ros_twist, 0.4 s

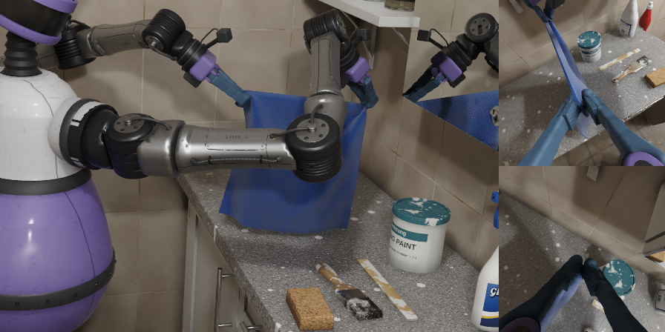R 524 -533 1232, 60 -31 -74, -47 -88 0, 2. L 343 -320 1232, 37 -71 -60, -88 -47 0, 2. Camera -1140 -1096 1674, 84 42 -33, 47 -88 7

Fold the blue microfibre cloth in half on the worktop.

right_twist: {linear: {x: 0.073, y: 0.076, z: -0.056}, angular: {x: 0.02, y: 0.05, z: 0.01}}
right_gripper: {position: 0.000}
left_twist: {linear: {x: 0.080, y: 0.067, z: -0.056}, angular: {x: 0.12, y: 0.08, z: 0.07}}
left_gripper: {position: 0.000}
